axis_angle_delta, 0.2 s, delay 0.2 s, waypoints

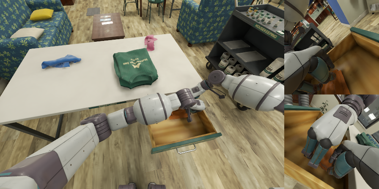R 618 -308 734, 16 4 -99, -21 98 1, 16, tips 21 40 154, 30 76 155, 6 76 154. L 533 -326 738, 18 1 -98, -20 98 -3, 16, tips 21 -39 153, 30 -76 155, 6 -76 154. Base. Head 0 55. Camera 192 0 1424, 57 0 -82, 0 -100 0

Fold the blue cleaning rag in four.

right position: -1.0 1.0 6.0; rotation: 0.65 0.13 -0.75 0.7; gripper: 1.7; thumb: 0.0 0.0 0.0; index: 0.0 0.1 0.0; middle: 0.0 0.0 0.0
left position: -1.0 2.0 6.0; rotation: -0.02 0.62 0.78 0.1; gripper: 1.7; thumb: 0.0 0.0 0.0; index: 0.0 -0.1 0.0; middle: 0.0 0.0 0.0
base: 0.0 -0.1 0.0
head: 0.0 -0.1
